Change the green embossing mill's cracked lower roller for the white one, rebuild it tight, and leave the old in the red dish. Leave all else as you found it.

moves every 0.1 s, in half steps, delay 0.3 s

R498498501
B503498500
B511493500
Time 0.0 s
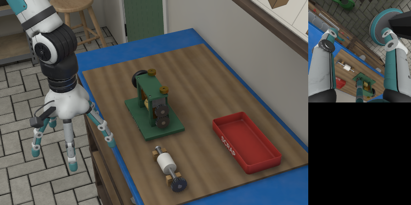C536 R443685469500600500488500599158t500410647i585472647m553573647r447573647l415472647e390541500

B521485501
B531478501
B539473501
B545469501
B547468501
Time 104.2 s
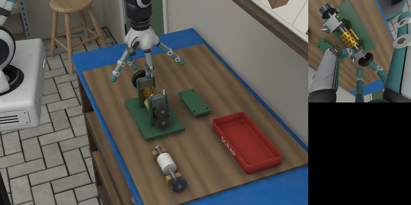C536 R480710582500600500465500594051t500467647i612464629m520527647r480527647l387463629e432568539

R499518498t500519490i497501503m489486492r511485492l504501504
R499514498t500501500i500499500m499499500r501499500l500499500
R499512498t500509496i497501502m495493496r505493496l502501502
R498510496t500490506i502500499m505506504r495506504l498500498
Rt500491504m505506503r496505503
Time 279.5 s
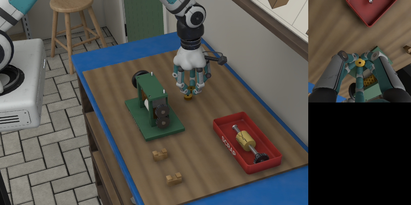C536 R515717566500600500402500482023t500482647i517495646m512516646r488516646l482495646e453582534

R443474475
R453490479
R465502484
R479512490
R491516496
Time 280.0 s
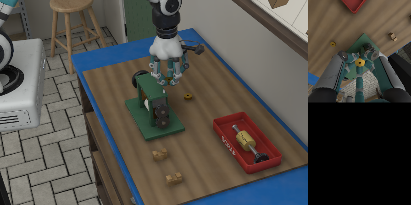C536 R498705559500600500402500482023t500482647i517495646m512516646r488516646l482495646e439567527

R496512497
Ri486504492
hold
hold
hold
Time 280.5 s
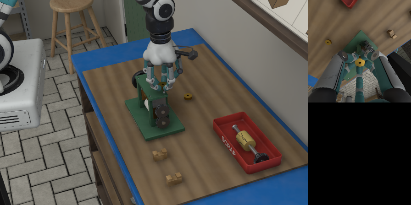C536 R495708558500600500402500482023t500482647i517495646m512516646r488516646l482495646e438566527

R502502499
R504504498
R504506498
R501506497
R499506498
R499504498
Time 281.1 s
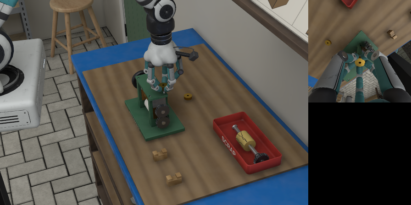C536 R495709558500600500402500482023t500482647i518494646m512516646r488516646l482495646e438567527

hold
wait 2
R496500497
R496504497
R499504498
R499504498500506500500t500514492i487504493m487486490r513485489l518505489
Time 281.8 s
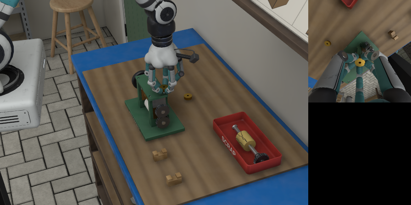C536 R495710558500600500402500482023t500482647i518494646m512516646r488516646l482495646e440568528

R498502496500542500500
R496502497500580500500
R496502497500600500500
R496502497500604500500
R497502499500604500500
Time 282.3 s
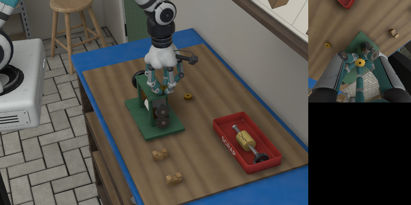C536 R495711558500600500400500495022t500483646i517494646m512516646r489516646l482495646e440568528

R497502499500604500500
R497502499500606500500i487506493l518503490
R499502498500606500500
R499502498500604500500
R500502500502604499500m485487489r511484489
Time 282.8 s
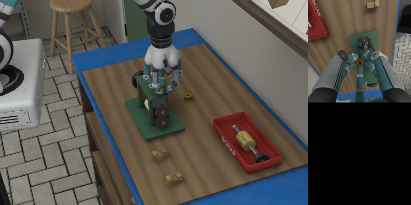C536 R495711558500600500437500578022t500482646i518494646m513516646r489516646l482495646e440568528

R500502500502604499500
R500502500500604500500
R500502500500604500500
R500502500502604499500
R502502499502606499500
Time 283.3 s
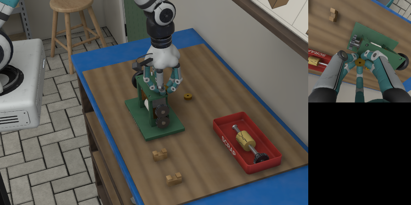C536 R495711558500600500528500596022t500482646i518494646m512516646r489516646l483494646e440568528

R502502499500606500500
R502502499500604500500
R502502499502604499500
R502502499501604497500
R501502497499604498500i487505493r513486490l517506490
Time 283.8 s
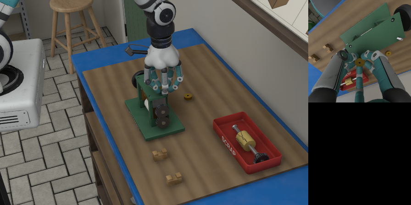C536 R495711558500600500595500531022t500482647i518494646m512516646r488515646l483494646e440568528

R501502497500604500500
R501502497500604500500
R501502497500604500500
R501502497500606500500
R501502497500606500500
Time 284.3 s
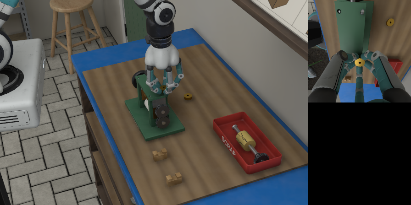C536 R495711558500600500580500440022t500482646i518494646m512516646r488516646l482494646e440568528

R500502496499604498500
R500502496499604498500t500513493i489504494m488488491r511486490l516504491
R500502496500604500500t500506497i495502498m494494497r505494496l508502497
R500502496500604500500t500499500i500501500m500500501r500500501l501500500
R498502496500578500500i501500500m500501500r500501500l499500500
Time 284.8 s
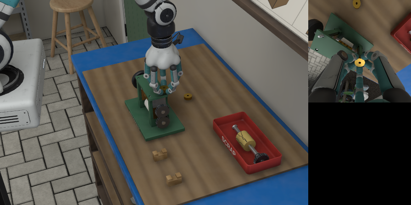C536 R495711558500600500496500400022t500482646i517494646m512516646r488516646l482495646e440568528

R498502496500536500500t500499500i501500500
R498502496i501500500m500501499r500500499
Rt500498499i502500499m501501499r499501499l499499499
Rt500496500i504499500m503504500r497503500l497498499
Rt500496500m502503500r497503500l497498499
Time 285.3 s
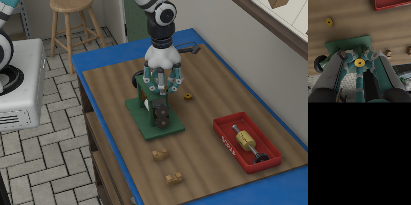C536 R495712558500600500430500429026t500480647i519494647m513517646r487518647l480494647e440568528

Rt500498500m501501500r499502500
R497498499500474500500t500498500
R497496499500432500500i501499500m500500501l500500501
R499494498500406500500l500500501
R498496496502398499500
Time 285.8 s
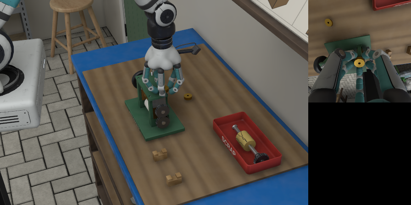C536 R495712558500600500430500429034t500476646i522493646m515520646r485520646l477493646e440569528

R498498496502396499500i501500500
R498498496500396500500
R499498498500396500500
R497498499500396500500
R497498499500398500500
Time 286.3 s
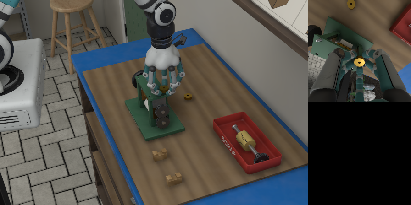C536 R495712558500600500503500400035t500475647i523492646m515520647r485521646l476492647e440568528

R499498498500398500500
R499498498500396500500
R498498496500396500500
R498498496500396500500
R499498498500398500500
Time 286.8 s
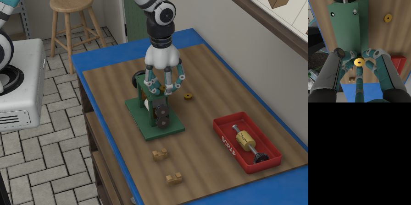C536 R495711558500600500584500446035t500475647i524492646m515520647r485521646l476492647e440568528

R499498498500398500500
R497498499500396500500
R496498497500396500500
R499498498500396500500
R499498498500396500500
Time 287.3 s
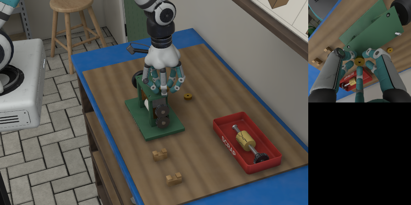C536 R495711558500600500592500539035t500475647i524492646m515520647r485521646l476492647e440568528

R499500498500398500500
R498500496500398500500
R498498496500396500500
R497496499500396500500
R497498499500396500500
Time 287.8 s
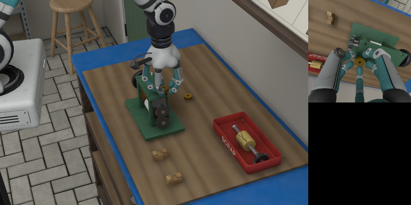C536 R495712558500600500520500598035t500475647i524492646m515520647r485521646l476492647e440568528

R499498498500396500500
R498498496500398500500
R498498496500398500500
R499498498500396500500t500503500i498501500m498497500r501498501l503501500
R499498498500396500500t500505500i495501500m497496500r502497501l505501500
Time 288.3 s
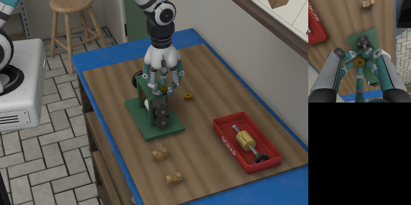C536 R495712558500600500430500571035t500475647i524492646m515520647r485521646l476492647e440568528

R497498499502410499500t500505500m497495500r503496500l505502500
R496498497502448499500t500505500i495501500m496495500r503495500l505502500
Rt500505500i495502500m499499500r503495500l505502500
Rt500500499i500501500r502498500l501500500
Rt500504497i494502496m495492495r504495496l508503495
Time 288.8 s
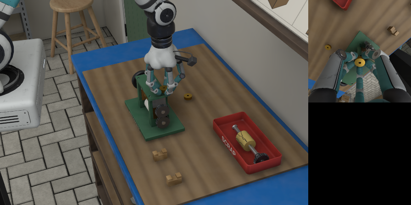C536 R495712558500600500401500487028t500479647i521493647m513517647r487518647l480493647e440568528

R499500498500514500500t500509495i487504493m491486492r508489492l514505492
R499500498500552500500t500514493i482506489m488482488r511485488l519507488
R499498498500586500500r510485490
R499498498500600500500t500512494
R498496496500604500500
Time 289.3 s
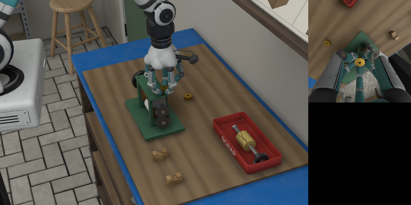C536 R495712558500600500401500483023t500481646i519493646m511516647r489516647l482494647e440568528

R498496496500604500500
R499498498500604500500
R499498498500604500500
R499496498500604500500
R499498498500602500500
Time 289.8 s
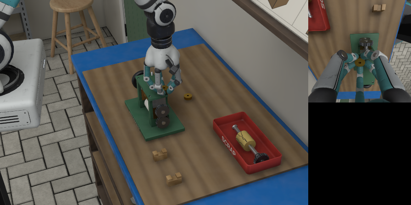C536 R495712558500600500425500566022t500482646i518493646m512516647r490516646l482494646e440568528

R499498498500602500500i484508490r508484490l517505490
R499496498502604499500
R499498498502604499500
R499498498500604500500
R499496498500604500500
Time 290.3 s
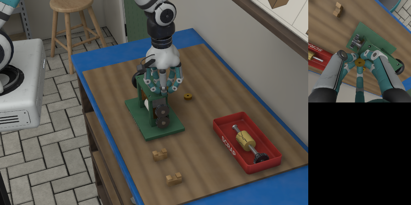C536 R495712558500600500512500599022t500482646i518493646m512515647r490516646l482494646e440568528

R499498498500604500500
R499498498500604500500
R499496498500604500500l517507490
R499498498500602500500
R499498498500602500500
